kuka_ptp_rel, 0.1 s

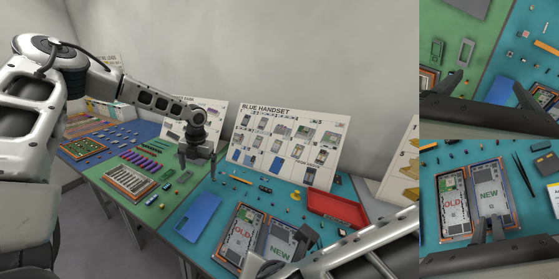R joints 115 -2 -118 133 -113 74 -40, 298 -3 33, 50 -1 -87, -2 -100 0, 13. L joints -45 137 30 101 120 -62 42, 449 289 85, 0 0 -100, 15 -99 0, 110. Torso joints 319. Base. Camera 119 46 422, 77 45 -46, 50 -87 0

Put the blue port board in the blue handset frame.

R: PTP_REL {A1 -0.39, A2 -0.26, A3 -0.43, A4 -0.07, A5 -0.53, A6 -0.02, A7 0.38}
L: PTP_REL {A1 -0.05, A2 0.01, A3 0.01, A4 -0.06, A5 0.02, A6 0.00, A7 -0.04}
